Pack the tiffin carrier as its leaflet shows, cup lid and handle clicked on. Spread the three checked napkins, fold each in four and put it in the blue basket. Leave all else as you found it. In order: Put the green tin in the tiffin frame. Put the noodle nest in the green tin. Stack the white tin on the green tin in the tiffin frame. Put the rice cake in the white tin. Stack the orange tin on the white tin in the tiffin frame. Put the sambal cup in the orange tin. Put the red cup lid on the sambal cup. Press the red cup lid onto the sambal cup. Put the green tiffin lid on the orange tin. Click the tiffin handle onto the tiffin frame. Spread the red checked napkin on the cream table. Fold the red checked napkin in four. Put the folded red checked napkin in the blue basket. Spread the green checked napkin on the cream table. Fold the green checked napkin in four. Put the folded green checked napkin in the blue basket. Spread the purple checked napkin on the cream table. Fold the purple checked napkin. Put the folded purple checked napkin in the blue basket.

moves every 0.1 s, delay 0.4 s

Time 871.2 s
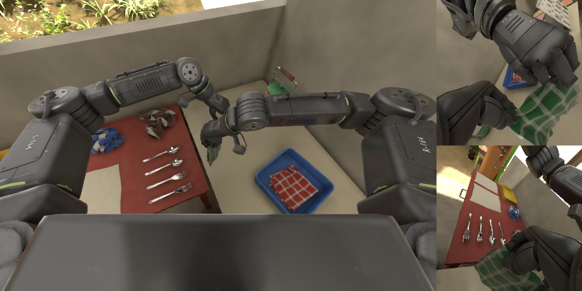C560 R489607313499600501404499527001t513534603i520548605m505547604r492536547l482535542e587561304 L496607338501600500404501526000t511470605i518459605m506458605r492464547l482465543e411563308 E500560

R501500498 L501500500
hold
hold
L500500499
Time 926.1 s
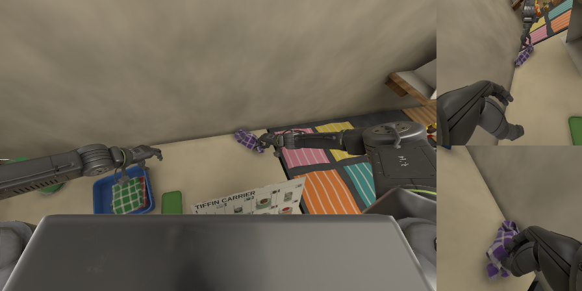C560 R554670352498600503435497576001t514534602i519548605m505548604r491536547l482535543e597570294 L431634309500600500436500424045t512490605i520432606m505432605r492466555l482468550e366554249 E500560

R491469501499502500500
R490469500500502500500
R489470500500502500500
R489470500500502500500
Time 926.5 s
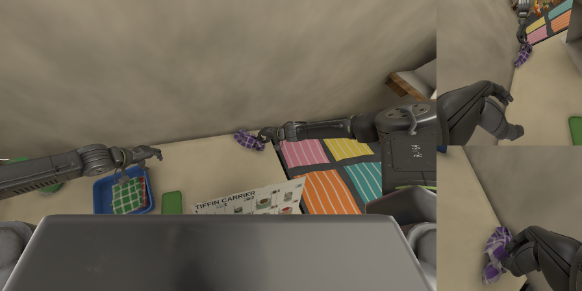C560 R552661353500600501436499577001t514534603i519548605m505548604r491536547l482535543e596559298 L431634309500600500436500424045t512490605i520432606m505432605r492466555l482468550e366554249 E500560

R489469501500502500500
R490469501500503500500
R489469500
R490470500499502500500
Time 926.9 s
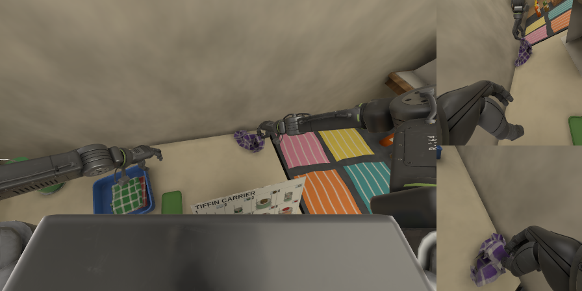C560 R549651354500600501438499578001t514534603i519547605m505548604r491536547l482535543e596551299 L431634309500600500436500424045t512490605i520432606m505432605r492466555l482468550e366554249 E500560

R489469500499502500500
R490470500500502500500e497479499
R491474500500502500500e499485498
R493480500
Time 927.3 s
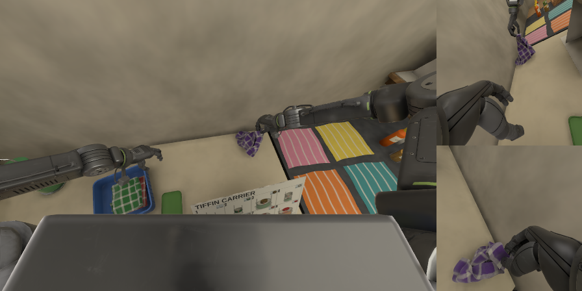C560 R545641354500600501440499580001t514534603i519547605m505548604r491536547l482535543e595542299 L431634309500600500436500424045t512490605i520432606m505432605r492466555l482468550e366554249 E500560

R496488500500501500500
hold
R500498499
hold
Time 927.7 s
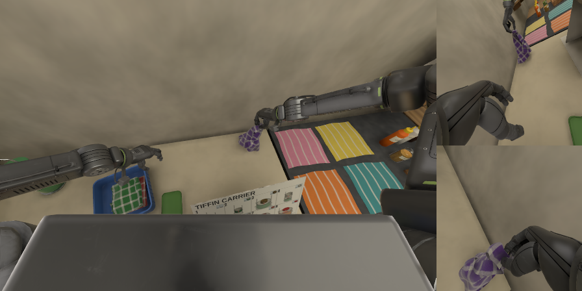C560 R542632355500600501442499581001t514534603i519547605m505548604r491536547l482535543e595536298 L431634309500600500436500424045t512490605i520432606m505432605r492466555l482468550e366554249 E500560

hold
hold
hold
hold
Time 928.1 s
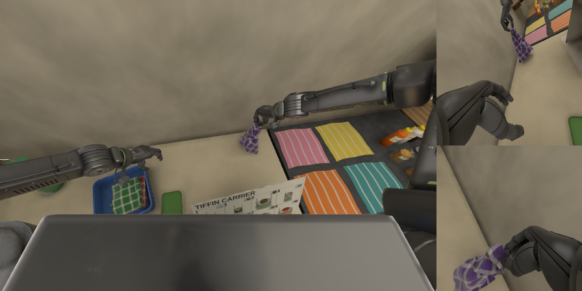C560 R541630355500600500442500582001t514534603i519547605m505548604r491536547l482535543e595535298 L431634309500600500436500424045t512490605i520432606m505432605r492466555l482468550e366554249 E500560

hold
hold
hold
hold
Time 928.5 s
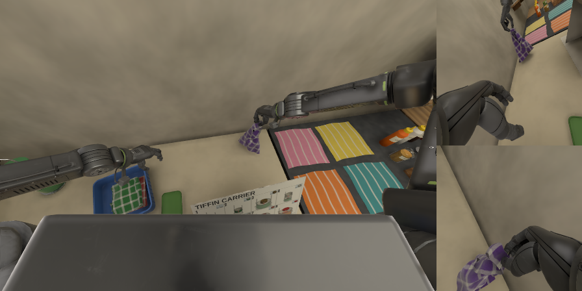C560 R541630355500600501442499582001t514534603i519547605m505548604r491536547l482535543e595535298 L431634309500600500436500424045t512490605i520432606m505432605r492466555l482468550e366554249 E500560

hold
hold
hold
hold
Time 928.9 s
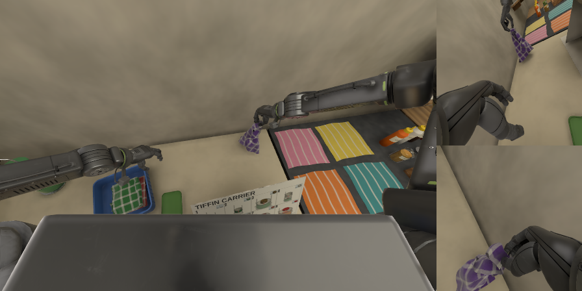C560 R541630355500600501442499582001t514534603i519547605m505548604r491536547l482535543e595535298 L431634309500600500436500424045t512490605i520432606m505432605r492466555l482468550e366554249 E500560

hold
hold
hold
hold
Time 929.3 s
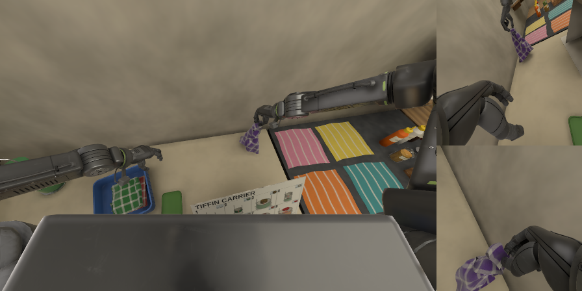C560 R541630355500600501442499582001t514534603i519547605m505548604r491536547l482535543e595535298 L431634309500600500436500424045t512490605i520432606m505432605r492466555l482468550e366554249 E500560

hold
hold
hold
hold
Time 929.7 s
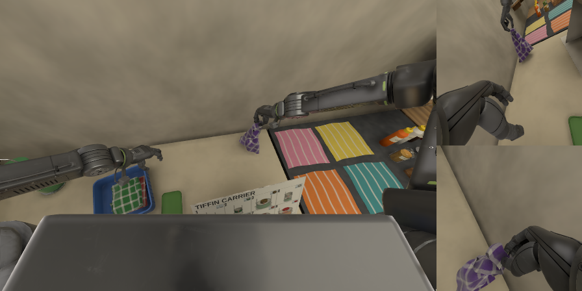C560 R541630355500600501442499582001t514534603i519547605m505548604r491536547l482535543e595535298 L431634309500600500436500424045t512490605i520432606m505432605r492466555l482468550e366554249 E500560

hold
hold
hold
hold
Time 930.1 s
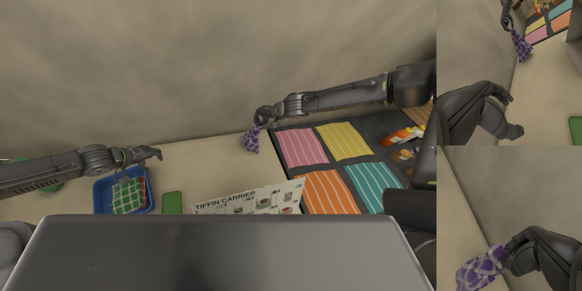C560 R541630355500600501442499582001t514534603i519547605m505548604r491536547l482535543e595535298 L431634309500600500436500424045t512490605i520432606m505432605r492466555l482468550e366554249 E500560

R498494498
R494488497
R490480495500501500500e498487498
R486474494e498485497
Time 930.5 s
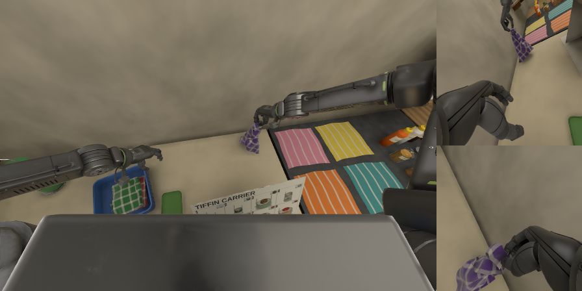C560 R541630355500600501442499582001t514534603i519547605m505548604r491536547l482535543e595535298 L431634309500600500436500424045t512490605i520432606m505432605r492466555l482468550e366554249 E500560

R484470493e501486495
R483468493499501500500e501488495
R483468493e502490495
R482469493500501500500e501492496
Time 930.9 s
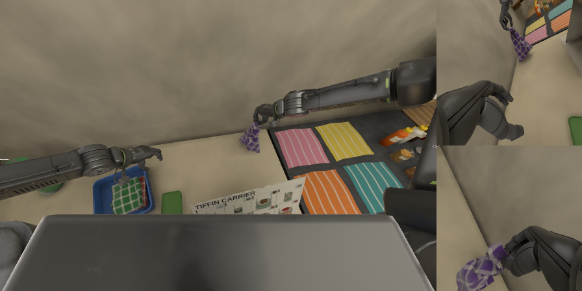C560 R539626354500600501443499582001t514534603i519547605m505548604r491536547l482535543e594531297 L431634309500600500436500424045t512490605i520432606m505432605r492466555l482468550e366554249 E500560

R479473491500502500500e501498498
R476476490500503500500e500503501
R474478489500503500500e499506503
R472479488500503500500e497505505
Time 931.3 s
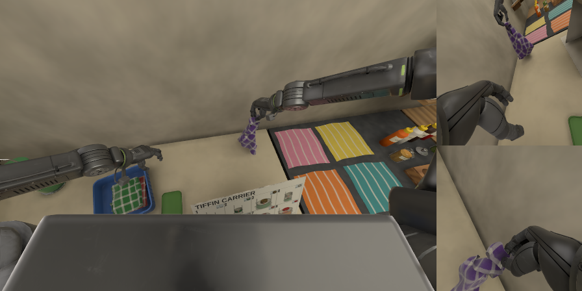C560 R532614352500600500444500583001t514534603i519547605m505548604r491536547l482535543e595528296 L431634309500600500436500424045t512490605i520432606m505432605r492466555l482468550e366554249 E500560

R473479488500503500500e492501507
R473479489500503500500e488495508
R477482490500503501500e488493507
R482486492
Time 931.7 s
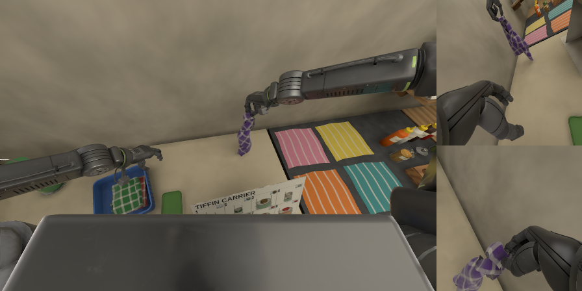C560 R525607350500600500446500584001t514534603i519547605m505548604r491536547l482535543e595529296 L431634309500600500436500424045t512490605i520432606m505432605r492466555l482468550e366554249 E500560

R489492494
hold
R499498498500500500500
R501499499
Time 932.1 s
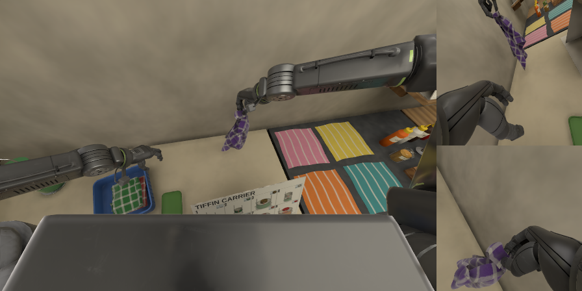C560 R516601346500600500450500586001t514534603i519547605m505548604r491536547l482535543e592527298 L431635309500600500436500424045t512490605i520432606m505432605r492466555l482468550e366554249 E500560

hold
hold
hold
hold
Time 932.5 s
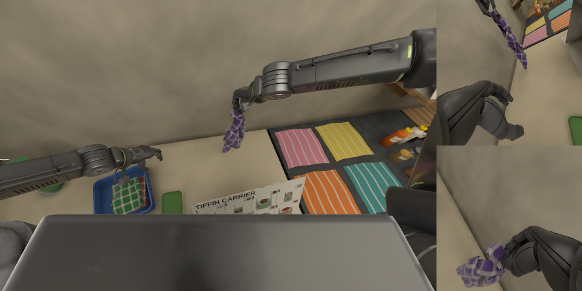C560 R514599346500600500450500587001t514534603i519547605m505548604r491536547l482535543e591527299 L431635309500600500436500424045t512490605i520432606m505432605r492466555l482468550e366554249 E500560

hold
hold
hold
hold
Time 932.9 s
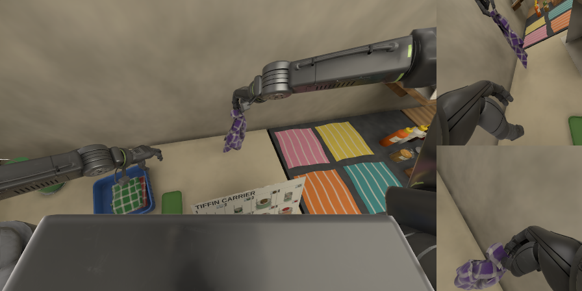C560 R514599346500600500450500587001t514534603i519547605m505548604r491536547l482535543e591527299 L431635309500600500436500424045t512490605i520432606m505432605r492466555l482468550e366554249 E500560

hold
hold
hold
hold
